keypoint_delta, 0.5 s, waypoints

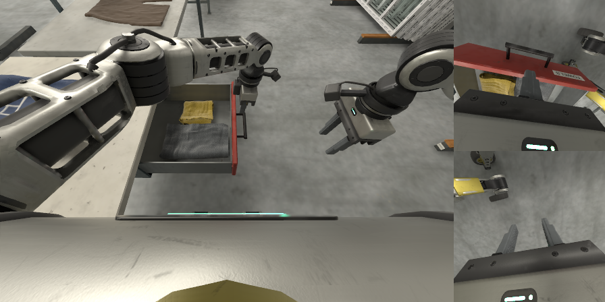R 266 336 210, -9 100 1, 1 -1 100, 50. L 57 427 404, -9 100 -1, 0 -1 -100, 0. Base. Head 0 62. Camera 1228, 0 88 47, 100 0 0

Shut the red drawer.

R500500499501500500501500500 L509545499484499503484498503 B500500500
